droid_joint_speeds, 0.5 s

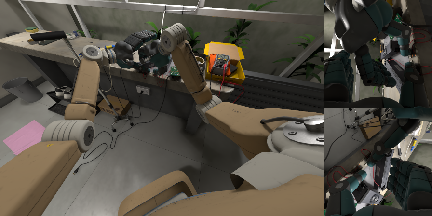R joints 49 26 107 24 -96 6, 737 -236 60, 71 9 -70, 67 22 71, 69, tips 0 -49 180, 43 46 184, 14 46 184, -14 46 184, -43 46 184. L joints 72 -1 55 73 -64 -55, 748 -215 113, 20 -96 -20, -13 18 -98, 156, tips 0 96 181, 43 -93 184, 14 -93 184, -14 -93 184, -43 -93 184. Torso joints 222. Camera 159 -34 391, 57 -27 -78, -42 -91 0

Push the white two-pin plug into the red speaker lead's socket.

[0.01, -0.03, -0.01, -0.03, 0.00, -0.01, 0.55, 0.000, 0.000, 0.000, 0.000, 0.000, 0.000, 0.000, 0.000, 0.000, 0.000, 0.000, 0.000, 0.000, 0.000, 0.000, 0.00, 0.00, 0.00, 0.00, 0.00, 0.00, 0.00, 0.000, 0.000, 0.000, 0.000, 0.000, 0.000, 0.000, 0.000, 0.000, 0.000, 0.000, 0.000, 0.000, 0.000, 0.000, 0.000]
